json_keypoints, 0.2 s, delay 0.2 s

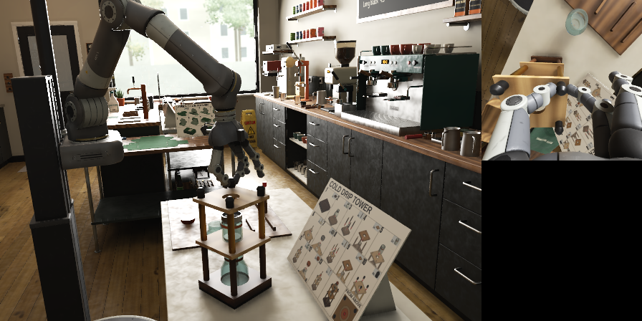R 444 -439 1086, 5 2 -100, 90 44 5, 15, tips 0 -21 174, 30 95 177, 0 17 177, -30 94 176. Base. Camera 119 -1527 1427, 30 92 -25, 95 -32 -4
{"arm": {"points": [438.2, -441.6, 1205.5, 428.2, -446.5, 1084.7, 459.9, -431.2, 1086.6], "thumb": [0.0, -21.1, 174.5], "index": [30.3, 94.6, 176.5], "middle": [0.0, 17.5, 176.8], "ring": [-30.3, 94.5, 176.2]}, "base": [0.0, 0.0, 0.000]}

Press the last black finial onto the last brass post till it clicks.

{"arm": {"points": [438.3, -441.9, 1202.1, 427.0, -447.4, 1081.3, 461.4, -430.7, 1083.3], "thumb": [0.0, -23.3, 174.4], "index": [30.3, 94.7, 175.7], "middle": [0.0, 19.8, 177.1], "ring": [-30.3, 94.4, 176.2]}}
